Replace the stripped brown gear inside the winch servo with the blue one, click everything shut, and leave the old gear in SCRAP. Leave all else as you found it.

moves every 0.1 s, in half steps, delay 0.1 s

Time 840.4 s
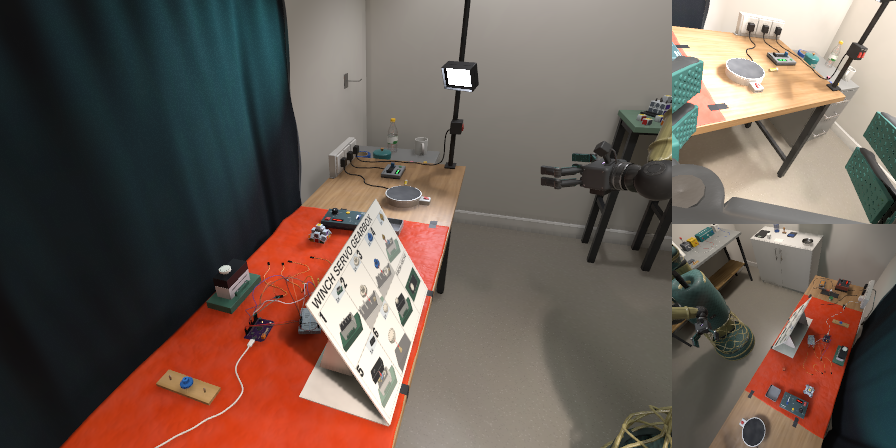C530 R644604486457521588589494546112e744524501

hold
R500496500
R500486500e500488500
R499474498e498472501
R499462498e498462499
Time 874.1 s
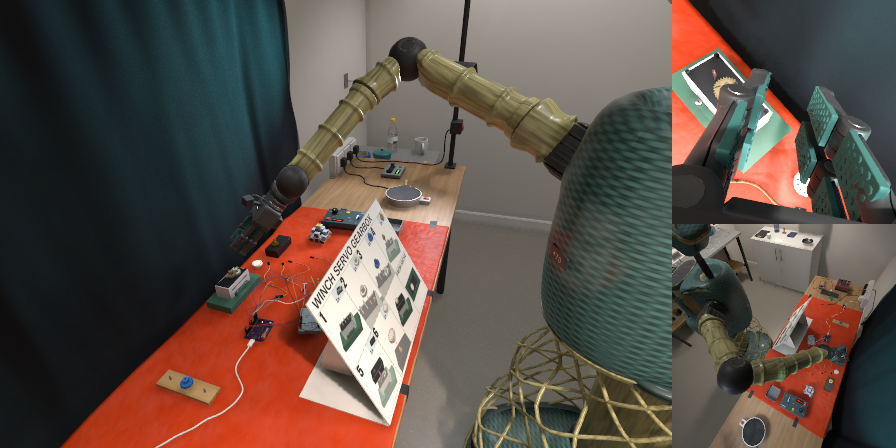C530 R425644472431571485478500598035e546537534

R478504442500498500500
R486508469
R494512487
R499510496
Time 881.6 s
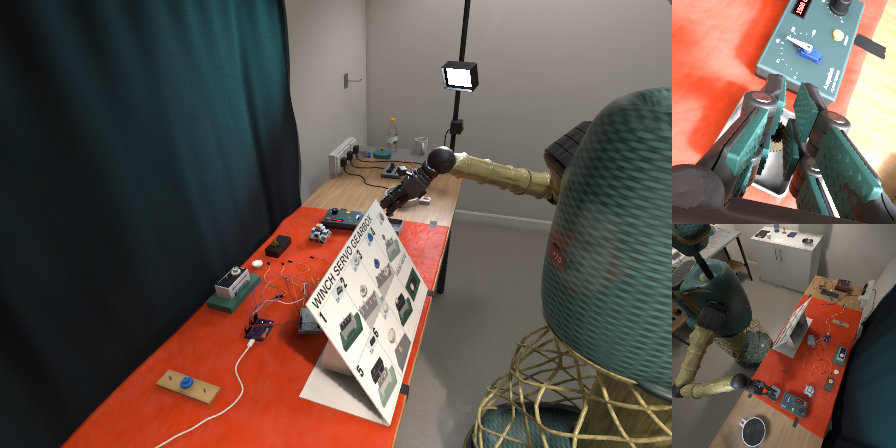C530 R540655540431571510515500599011e693652550

hold
hold
R500500500
hold
hold
R499500498
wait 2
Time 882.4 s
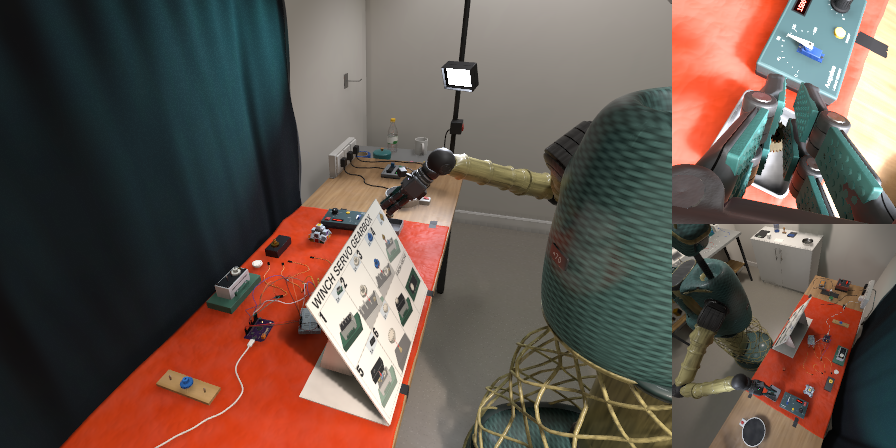C530 R540655540430571510515500599011e693652550

R498514494
R497530490
R498536494e511486503
R501534496e515466514
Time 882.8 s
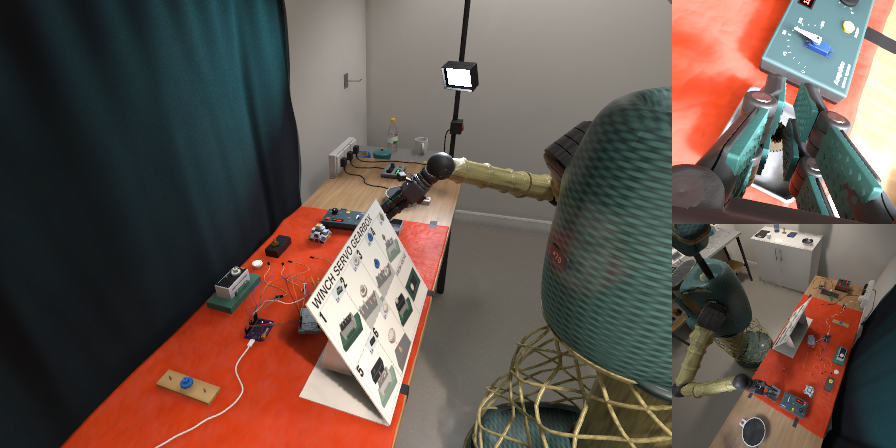C530 R539661539431571510515500599011e694651550

R501524497e512472511
R499512498
hold
hold
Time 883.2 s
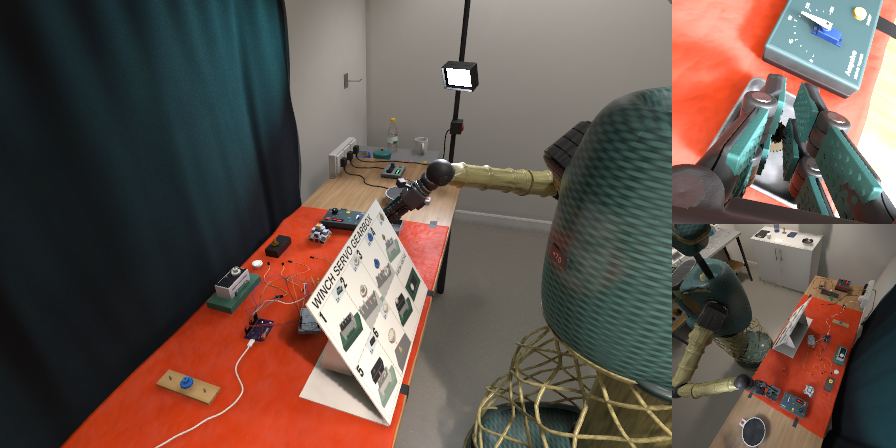C530 R539664539430571510515500599011e696648551

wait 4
R501498497
hold
hold
hold
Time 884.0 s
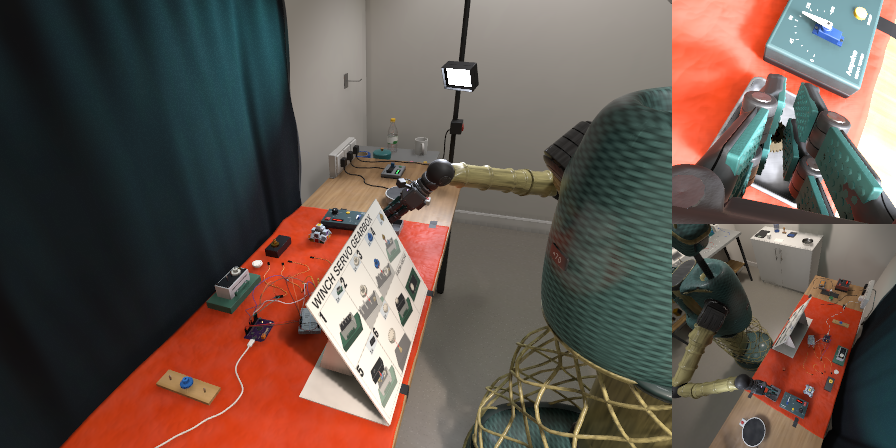C530 R540664539430571510515500599011e696648551

R500502500
R500504500
R499508498
R499508498
R500508500
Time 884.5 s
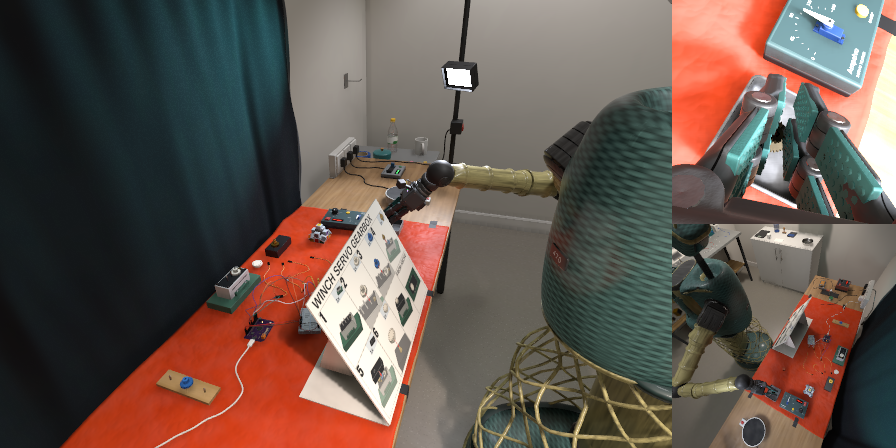C530 R540666539431571510515500599011e696648551

R500508500
R500500500
hold
hold
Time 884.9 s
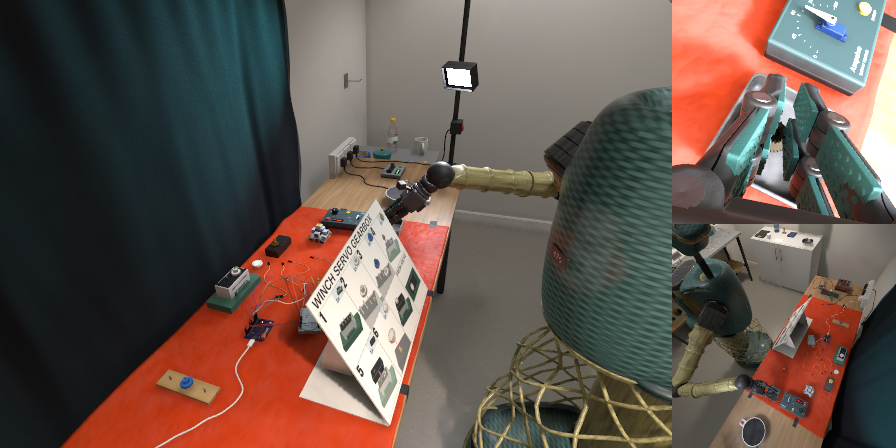C530 R540666539430571510515500599010e696648551

hold
hold
hold
R500498500500500500513
hold
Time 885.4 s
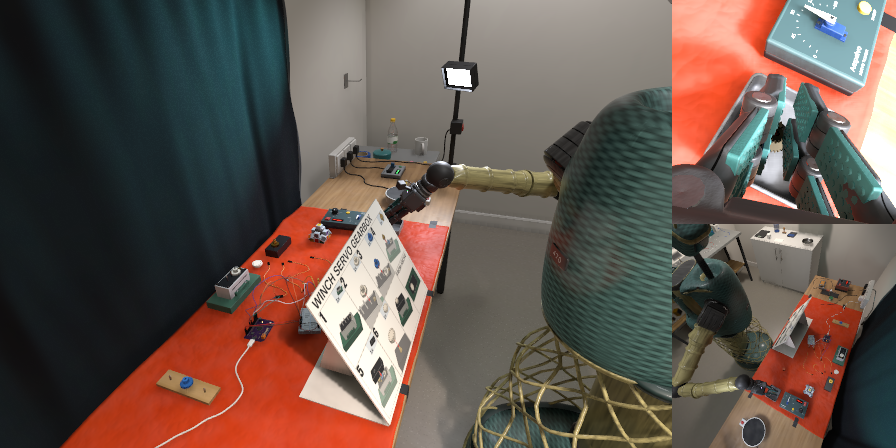C530 R540666539430571510515500599012e696648551

hold
R499500498
hold
hold
R499476498
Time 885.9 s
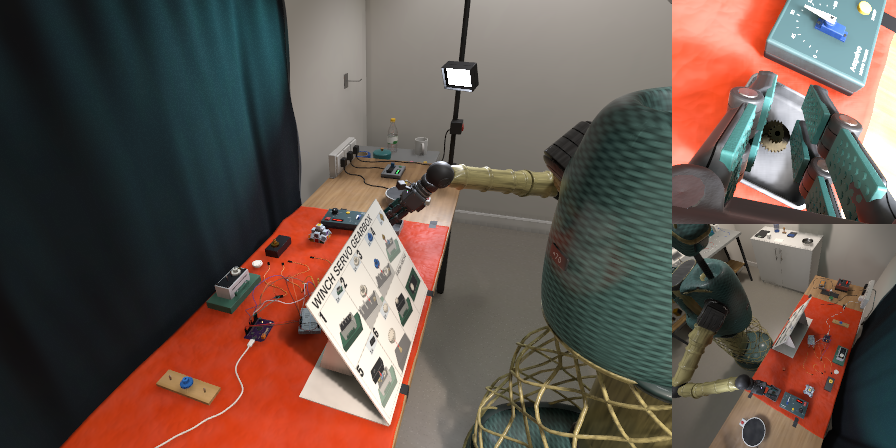C530 R539666539430571510515500599024e696648551

R500452500
R498432501e482480522
R492424502500496500503e475480527
R478434503500492500500e466476532
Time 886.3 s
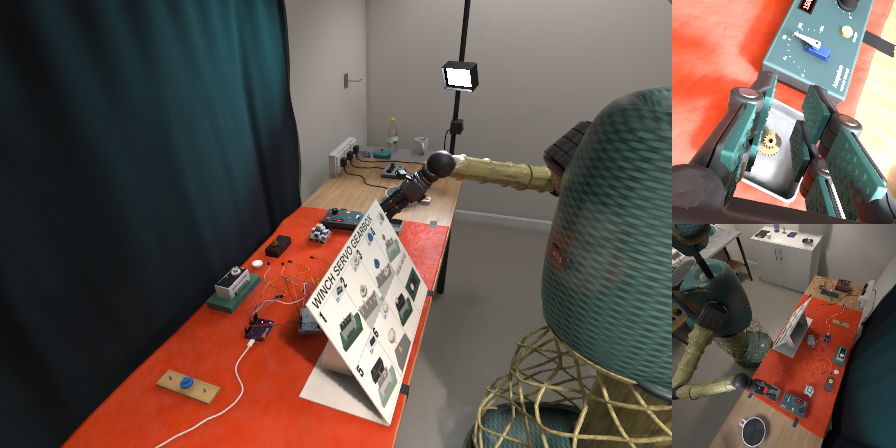C530 R538651539430571509513501599024e693644555

R465452496501490502504
R453466471501492502500
R447472445500494500505
R440470429500494500500
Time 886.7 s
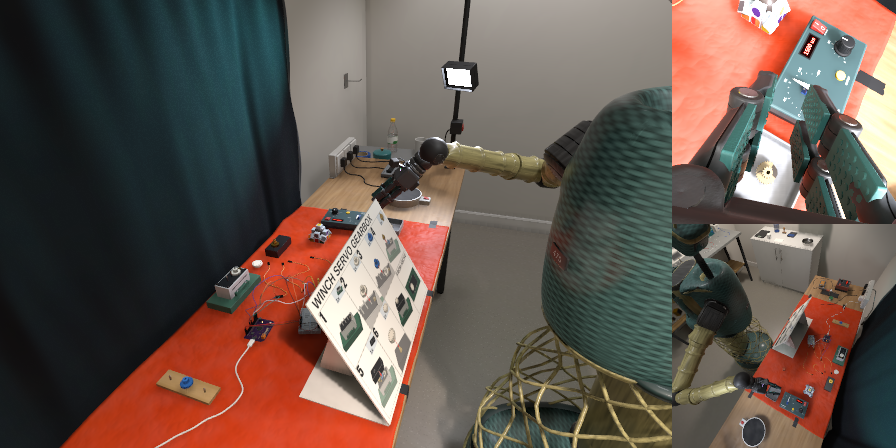C530 R529644534430571505508500600026e680637564

R436468422501494502504
R435468420501492502500e391430555
R436468422501492502500
R443472432498494501500
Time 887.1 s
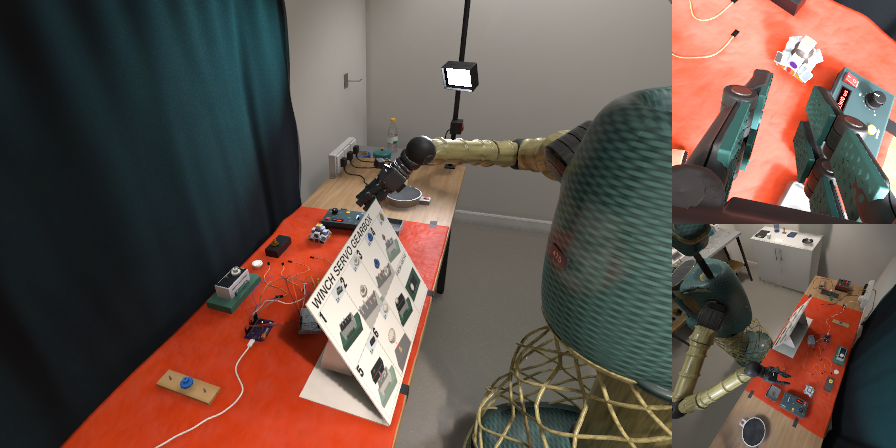C530 R515638517429570503503500600030e657621577

R452478442498494501500
R458480446
R462480451499496503503
R463482457501494502500
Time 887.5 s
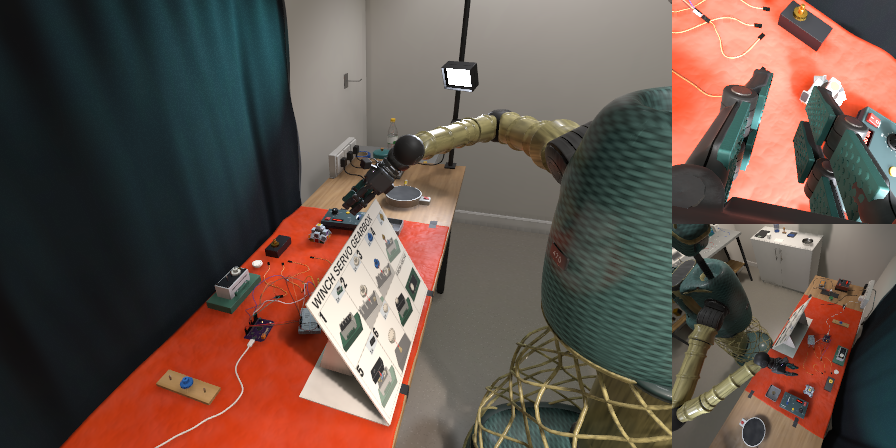C530 R504633505428570500500500600033e638595583

R468484458
R468482458498496501500e433386494
R462482453498496501500e426400485
R455480445498494501500e412396473
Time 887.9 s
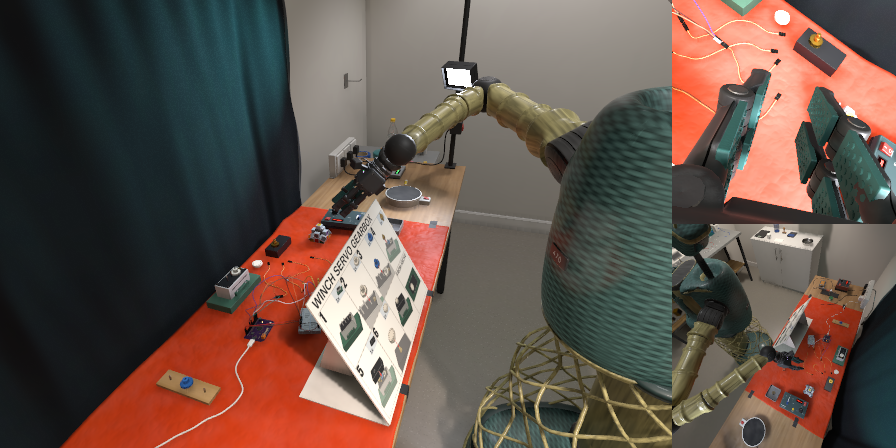C530 R497629496428569498497500600033e622569582

R448476435500494500500e401394466
R441470426500494500500
R435470420500492500503
R432468417499492503500
